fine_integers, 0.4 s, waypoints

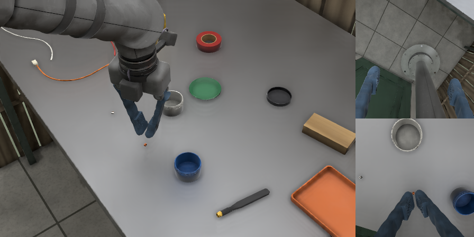R 610 -278 51, 0 0 -100, -23 -97 0, 4. L 340 1 284, 0 0 -100, -39 -92 0, 124. Camera 44 -453 713, 66 13 -74, 16 -99 -3
61001,-27827,5070,31175,-3582,-31,360,34024,84,28438,30768,-6289,-5,12400

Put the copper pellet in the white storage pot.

60811,-27617,3432,30878,5638,-13,680,34028,81,28438,30769,-6289,-6,12400
